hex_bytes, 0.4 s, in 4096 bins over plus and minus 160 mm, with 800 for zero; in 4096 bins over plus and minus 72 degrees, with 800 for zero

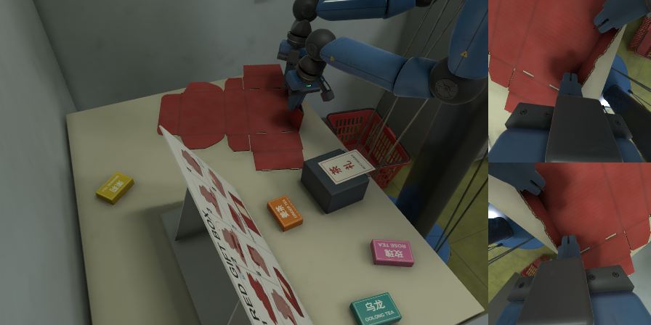R 136 679 1005, -17 96 -21, -96 -12 25, 2. L 143 679 892, -20 96 19, 92 11 38, 2. Base. Camera 1537, 0 72 70, 100 0 0

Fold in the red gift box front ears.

78896E7E9746800B4AFFF7966947E38B37FF4B4F9E800800800
